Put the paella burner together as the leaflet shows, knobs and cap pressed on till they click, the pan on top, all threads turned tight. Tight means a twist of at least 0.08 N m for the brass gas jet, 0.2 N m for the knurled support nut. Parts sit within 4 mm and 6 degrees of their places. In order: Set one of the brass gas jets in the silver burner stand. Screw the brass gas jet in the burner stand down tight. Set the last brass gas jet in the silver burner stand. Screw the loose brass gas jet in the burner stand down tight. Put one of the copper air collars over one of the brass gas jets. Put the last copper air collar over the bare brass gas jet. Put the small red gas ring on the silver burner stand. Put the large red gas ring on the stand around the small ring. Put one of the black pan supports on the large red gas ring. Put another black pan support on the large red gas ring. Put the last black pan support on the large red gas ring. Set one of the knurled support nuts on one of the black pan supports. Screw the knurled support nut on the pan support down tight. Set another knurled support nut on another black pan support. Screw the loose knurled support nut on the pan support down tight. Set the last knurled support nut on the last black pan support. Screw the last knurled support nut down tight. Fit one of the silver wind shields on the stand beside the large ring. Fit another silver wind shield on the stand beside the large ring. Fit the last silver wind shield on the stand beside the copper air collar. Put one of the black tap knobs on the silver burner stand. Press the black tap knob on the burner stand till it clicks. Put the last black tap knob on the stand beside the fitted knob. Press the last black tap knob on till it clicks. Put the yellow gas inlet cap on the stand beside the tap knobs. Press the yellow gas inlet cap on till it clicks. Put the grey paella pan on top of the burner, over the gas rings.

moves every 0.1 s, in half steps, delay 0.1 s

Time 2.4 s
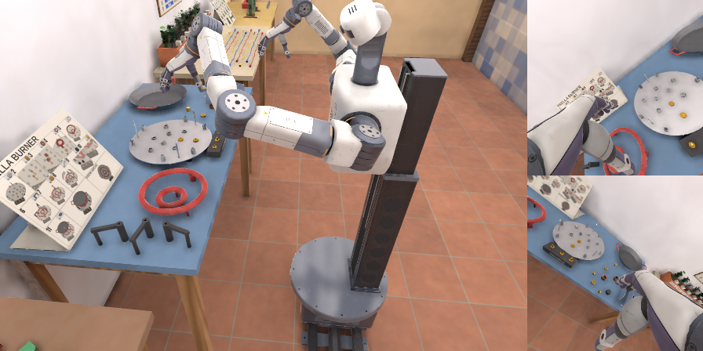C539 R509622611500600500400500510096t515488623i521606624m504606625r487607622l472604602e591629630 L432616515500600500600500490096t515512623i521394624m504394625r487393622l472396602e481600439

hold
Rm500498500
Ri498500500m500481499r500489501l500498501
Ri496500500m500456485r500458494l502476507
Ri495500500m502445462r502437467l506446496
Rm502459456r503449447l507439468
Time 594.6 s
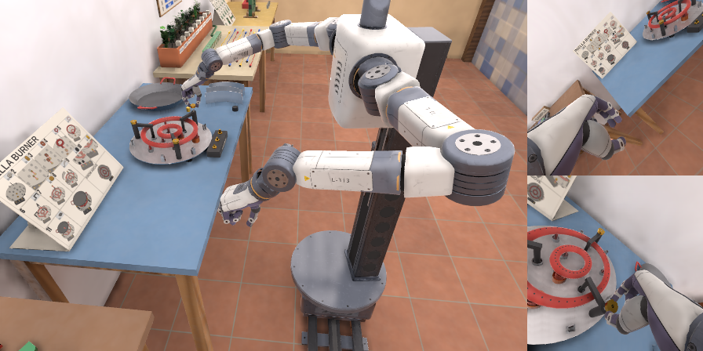C539 R418669590500600500401500510010t515529624i515563625m506545563r490543556l478542551e517604622 L486647394500600501595500469025t515473624i524433626m507433626r490460566l479460560e584580359

hold
hold
R500502500
R502506501t503515495
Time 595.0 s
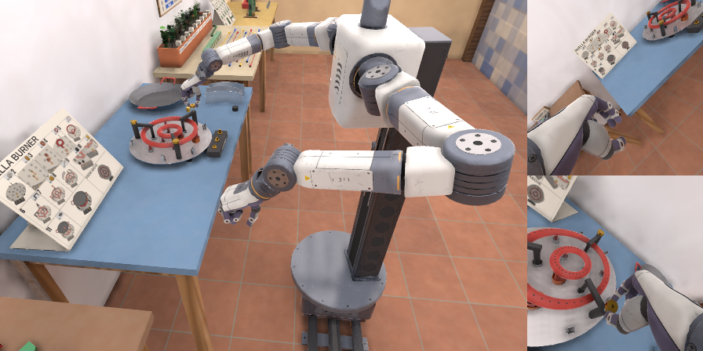C539 R418669590500600500400500510010t515529624i515563625m506545563r490543556l478542551e517604622 L486647394500600501595500469025t515473624i524433626m507433626r490460566l479460560e584580359

R503508502
R502510504
R500508503
R500508500
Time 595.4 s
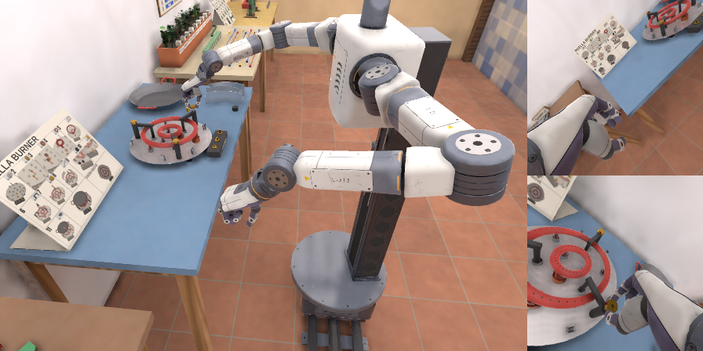C539 R418671591500600500400500510010t516529624i515563625m506545563r490543556l478542551e517604622 L486647394500600501595500469025t515473624i524433626m507433626r490460566l479460560e584580359

R500508497
R501510498
R500510500
R500510500
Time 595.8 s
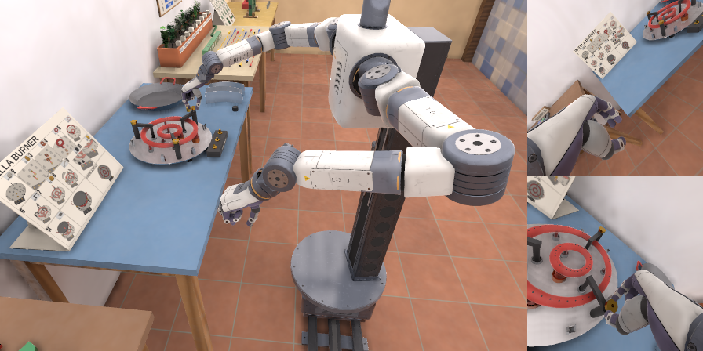C539 R418672591500600500400500510010t516529624i515563625m506545563r490543556l478542551e517605621 L486647394500600501595500469025t515473624i524433626m507433626r490460566l479460560e584580359

R500508500
hold
hold
Rt501504499i501496499m500500501r500500501l500500501
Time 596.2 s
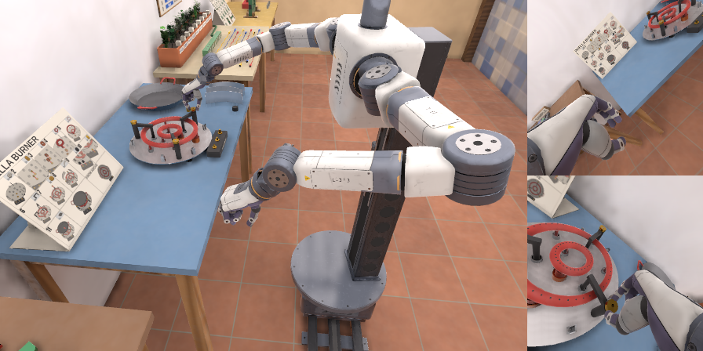C539 R418673591499600500400499510011t516529624i515564625m506545563r490543556l478542551e517606621 L486647394500600501595500469025t515473624i524433626m507433626r490460566l479460560e584580359

Rt500496500i500504500m500500502r500499502
Rt498495500i501504500m500500503l500499502
Rt493497500i506502500r500499502l501499502
Rt488502500i512498500m500500502r500500502
Rt486506500i514495500m500500502r500500502l501500502
